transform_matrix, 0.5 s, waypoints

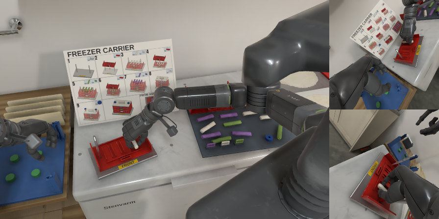R 512 13 39, 21 -2 -98, 10 99 0, 5, tips 16 32 124, 16 59 125, 7 45 63, -10 43 56, -22 42 51. L 515 282 192, 0 0 -100, -68 73 -1, 31, tips 15 -24 124, 23 -70 125, 6 -70 125, -10 -40 66, -21 -39 60. Base. Camera -43 246 782, 61 -39 -69, -54 -84 0
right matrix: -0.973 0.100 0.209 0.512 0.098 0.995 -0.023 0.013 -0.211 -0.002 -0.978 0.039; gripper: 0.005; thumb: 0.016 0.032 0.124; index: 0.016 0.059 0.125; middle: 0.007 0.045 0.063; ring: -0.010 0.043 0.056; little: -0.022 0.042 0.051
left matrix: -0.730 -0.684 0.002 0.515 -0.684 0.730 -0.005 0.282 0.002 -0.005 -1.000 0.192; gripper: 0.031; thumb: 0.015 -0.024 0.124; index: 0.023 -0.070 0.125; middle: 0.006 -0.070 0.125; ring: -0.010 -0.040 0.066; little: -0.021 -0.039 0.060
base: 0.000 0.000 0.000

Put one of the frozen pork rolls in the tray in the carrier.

right gripper: 0.012; thumb: 0.016 0.027 0.124; index: 0.015 0.063 0.126; ring: -0.010 0.042 0.056; little: -0.021 0.041 0.051
left matrix: -0.730 -0.684 0.003 0.514 -0.684 0.730 -0.004 0.282 0.001 -0.005 -1.000 0.192
